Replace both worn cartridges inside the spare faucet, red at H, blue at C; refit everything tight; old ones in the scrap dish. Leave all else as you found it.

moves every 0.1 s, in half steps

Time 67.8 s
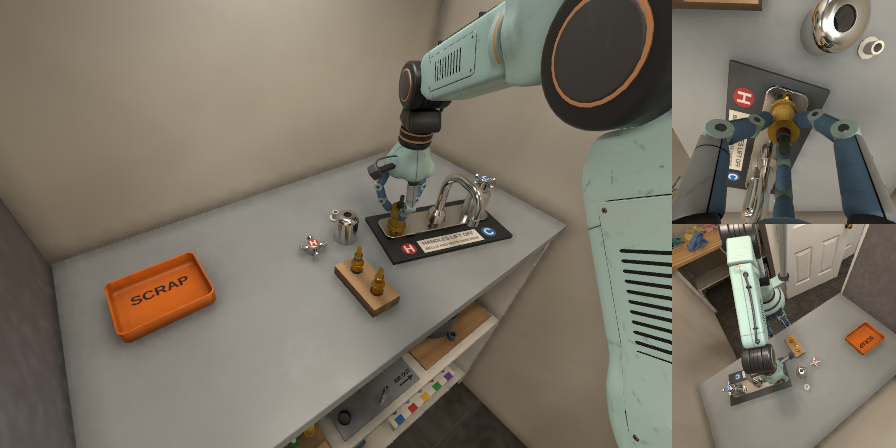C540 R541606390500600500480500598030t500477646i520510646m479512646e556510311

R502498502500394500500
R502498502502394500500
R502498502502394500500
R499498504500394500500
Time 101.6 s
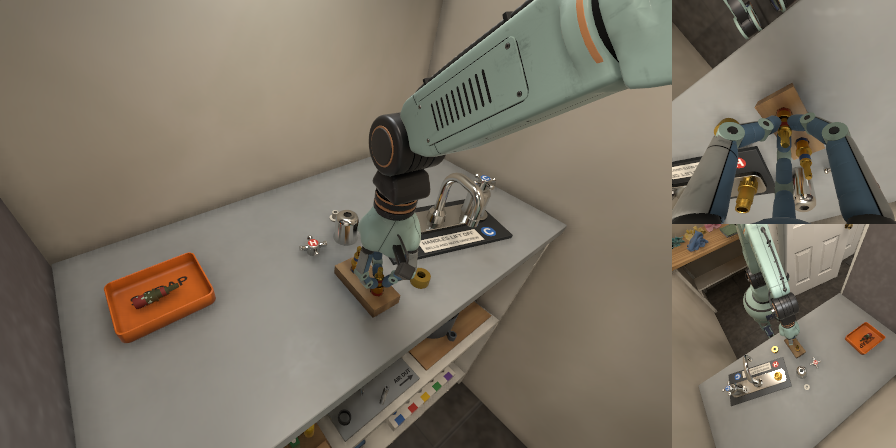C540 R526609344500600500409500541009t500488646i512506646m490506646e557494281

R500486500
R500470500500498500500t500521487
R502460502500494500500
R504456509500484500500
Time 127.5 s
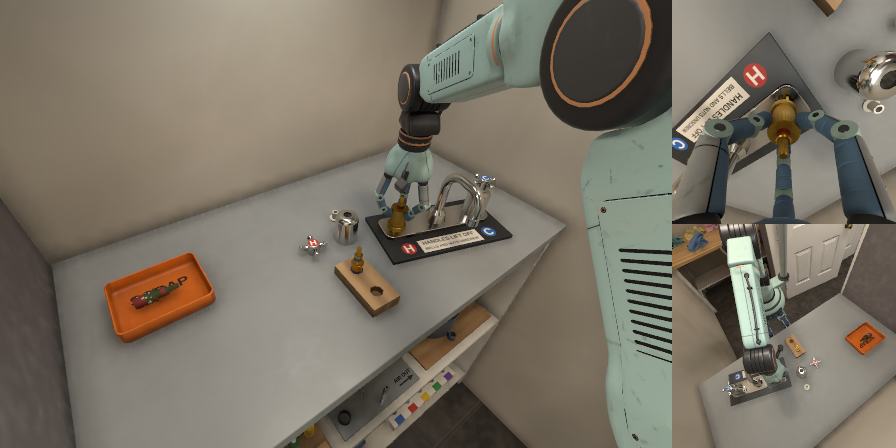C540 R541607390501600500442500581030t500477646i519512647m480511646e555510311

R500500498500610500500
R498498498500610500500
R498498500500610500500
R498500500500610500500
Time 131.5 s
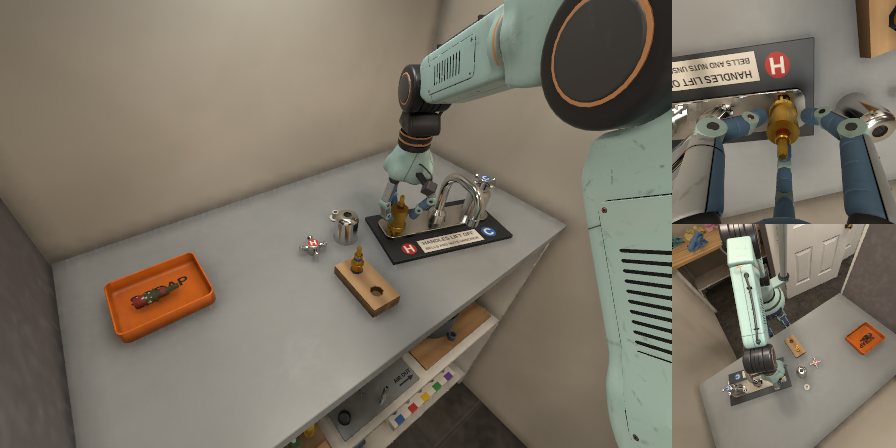C540 R541607390500600501402500520044t500470647i527515647m474515647e556510311

R500500500500394500500
R500500500500398500500t500505500i494497499m504497500
R500500500500422500500
R500500500500448500500t500505500m504497500
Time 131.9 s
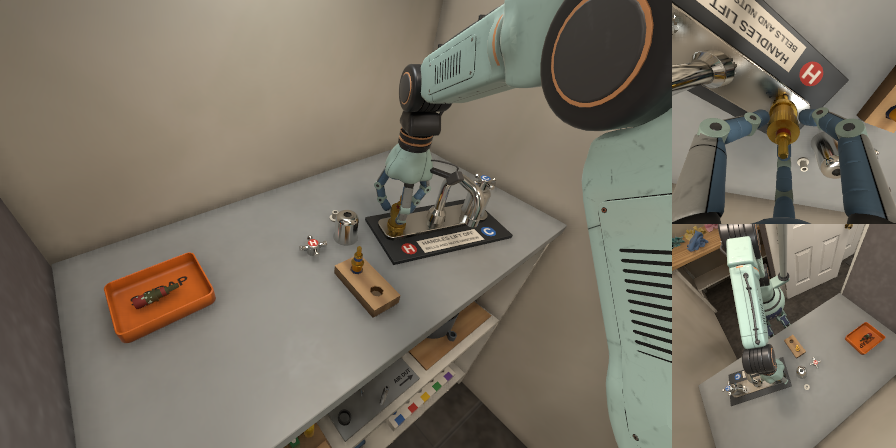C540 R541607390500600500412500452037t500473647i523513647m477513647e556510311

R500500500500474500500t500501500i496498500m505497500
Ri500500501
Rt500503499i497498499m503498499
Rt500510496i490494495m510495495
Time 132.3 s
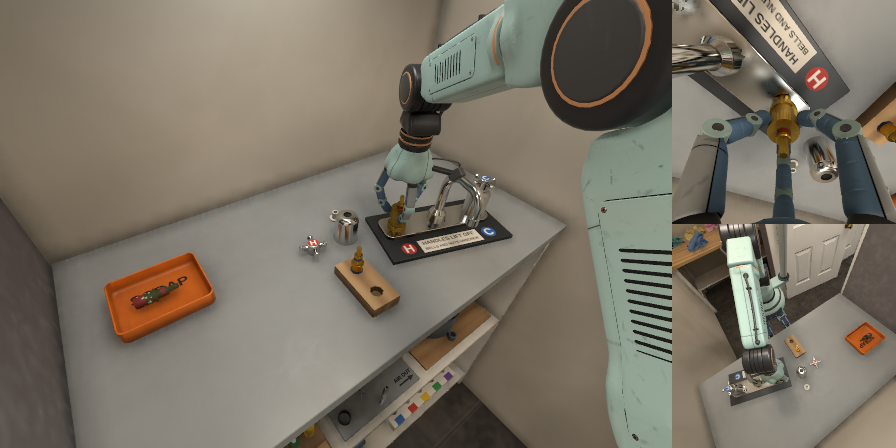C540 R541607390499600500418500442033t500474647i521513647m479511647e556510311

R500500498500504500500t500515494i483490491m516491491
R500500498500522500500t500520491i477486486m523487486
R500498498500546500500
R500498498500574500500t500522490i474485484m526486484
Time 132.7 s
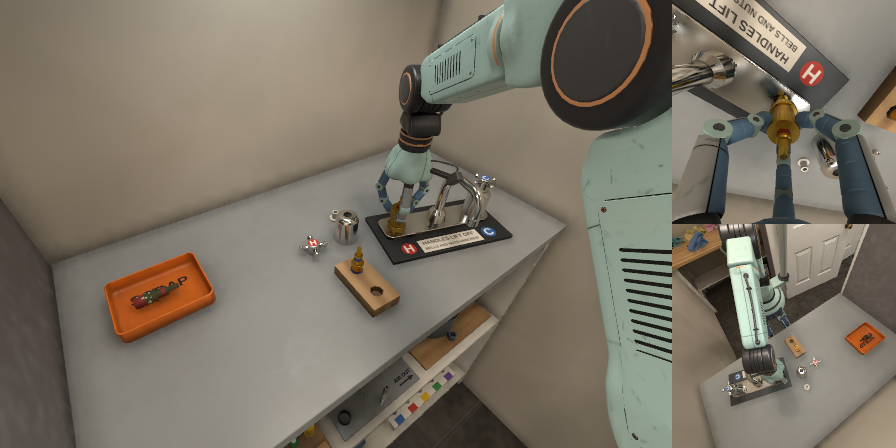C540 R541607390500600500407500463030t500476646i520512646m480511646e556510311

R500498498500596500500t500524488i471483481m529484481
R500498498500606500500t500527486i469481478m532483478
R500498498500608500500t500526486
R498498498500610500500
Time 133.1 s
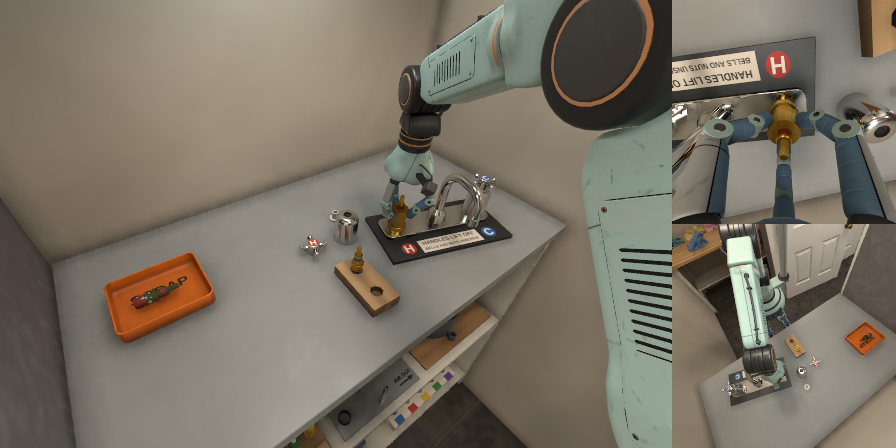C540 R541607390500600501408500540029t500477646i520512646m481511646e556510311

R498498498500610500500
R498498498500608502500
R498498498500608502500
R498498498498608500500
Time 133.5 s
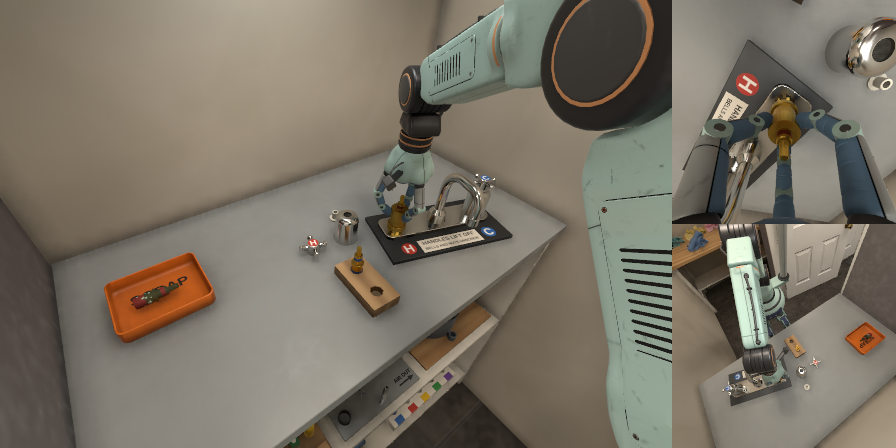C540 R542607390500600500465500594029t500477646i520512646m481511646e556510311

R498498500498610500500
R498498500500610500500
R498498500502608500500
R498498500500610500500
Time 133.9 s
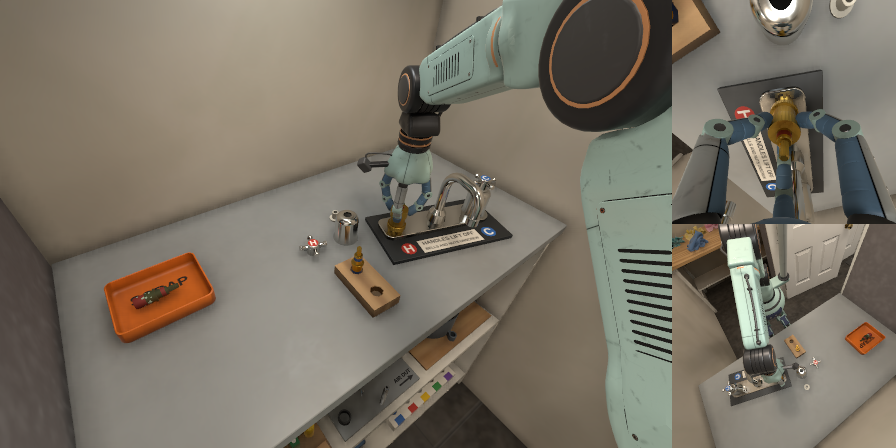C540 R541607390501600500543500590029t500477646i520512646m481511646e555510311

R498498500500608502500
R498498500500610500500
R498498500500606500500
R498498500500584500500
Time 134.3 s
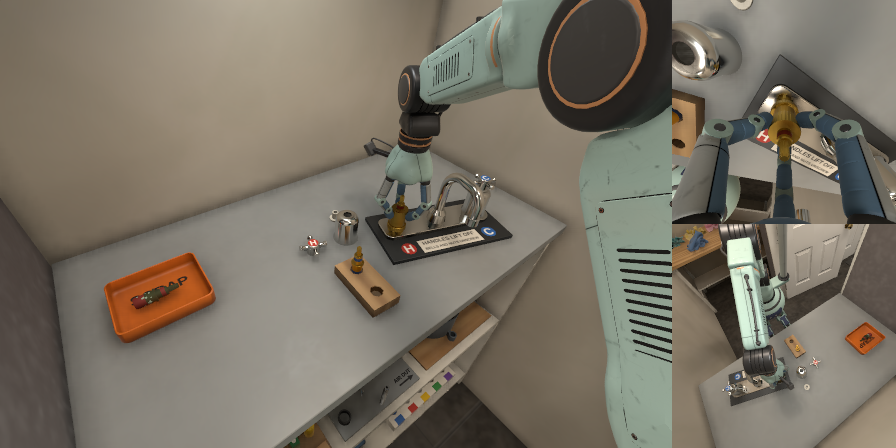C540 R541607390500600499594500533029t500477646i520512646m481512646e555510312

R498498500500564500500
R498498500500544500500
R498498500502532500500
R500498502502526500500
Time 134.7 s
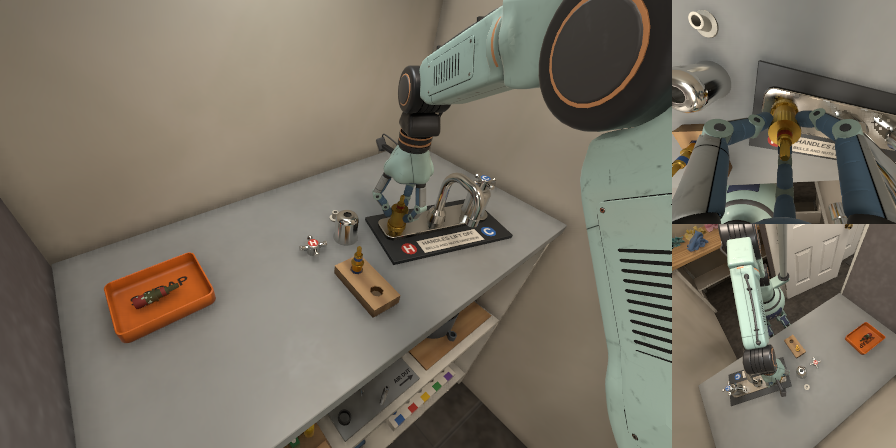C540 R541607390500600500600500502029t500477646i521511646m482512646e555510311

R500498502500526500500
R500498502500528500500
R500498502500528500500t500525487i467483478m529480478
R500498502500526502500
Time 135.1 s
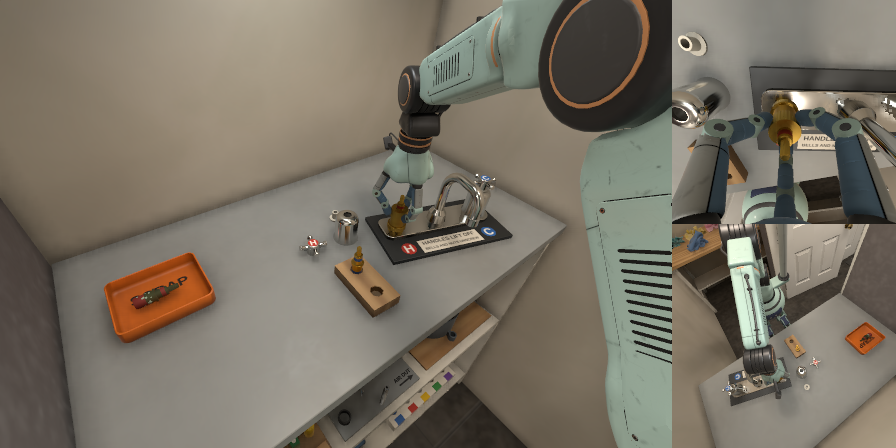C540 R541607390500600499598500482030t500477646i522510646m483513646e555510311

R500498502500524502500
R500498502500520500500i466485478m528478479
R500498500500514500500i465486477m528477478
R500498500500510500500
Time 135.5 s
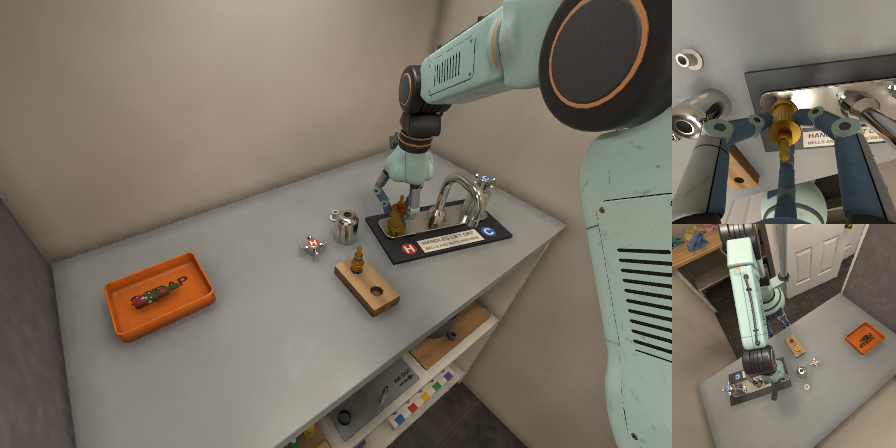C540 R541607390500600499595500469029t500477646i522508646m483515646e556510312

R500498500500508500500i464488477m527475478
R500498500500508500500
R500498500500510500500i463489477m526474478
R500498500500510500500
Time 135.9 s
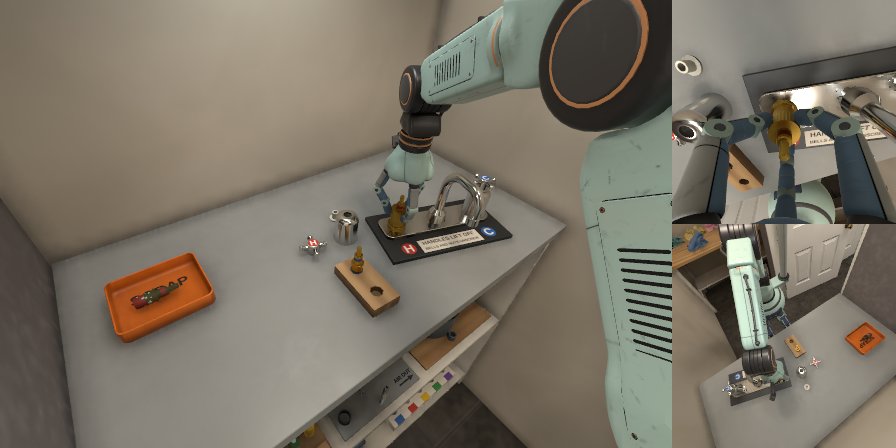C540 R541607390500600499593500464029t500477646i522508645m483515646e556510312

R500498500500510500500t501525487i463490477m525473478
R498498500500510500500
R498498500500512500500t501525487i463491477m525472478
R500498500500512500500
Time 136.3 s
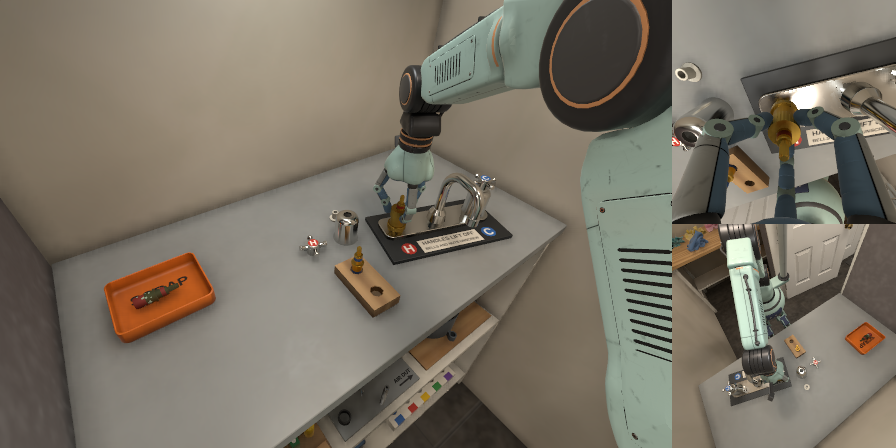C540 R541607390499600499591500458029t500477646i522508645m483515646e556510312

R500498500500510500500t501525487i462492477m525471477
R498498500500510500500
R498498500500512500500t501525487i462493477m524470477
R498498500500512500500
